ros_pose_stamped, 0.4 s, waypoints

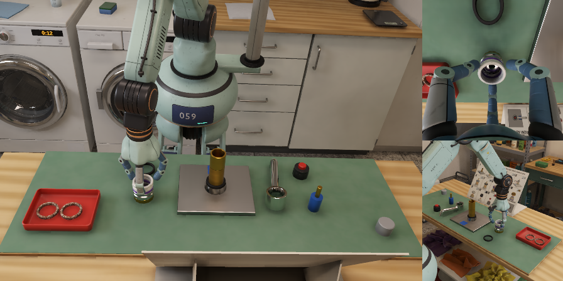R 464 -124 72, -1 0 -100, 50 87 -1, 54, tips 0 -35 147, 31 18 146, -30 17 147. Base. Camera 1175 -7 764, -79 5 -62, 3 100 5
pose: {position: {x: 0.4635, y: -0.1243, z: 0.0716}, orientation: {x: -0.259, y: -0.966, z: 0.003, w: 0.005}}
gripper: {position: 0.0543}
thumb: {thumb_x: 0.0000, thumb_y: -0.0350, thumb_z: 0.1468}
index: {index_x: 0.0313, index_y: 0.0179, index_z: 0.1464}
middle: {middle_x: -0.0298, middle_y: 0.0172, middle_z: 0.1469}
base: {forward: 0.0000, left: 0.0000, turn_left: 0.000}

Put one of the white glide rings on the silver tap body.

pose: {position: {x: 0.4635, y: -0.1243, z: 0.0742}, orientation: {x: -0.259, y: -0.966, z: 0.003, w: 0.005}}
gripper: {position: 0.0340}
thumb: {thumb_x: 0.0000, thumb_y: -0.0294, thumb_z: 0.1468}
index: {index_x: 0.0272, index_y: 0.0159, index_z: 0.1464}
middle: {middle_x: -0.0248, middle_y: 0.0142, middle_z: 0.1469}
base: {forward: -0.0001, left: 0.0000, turn_left: 0.000}
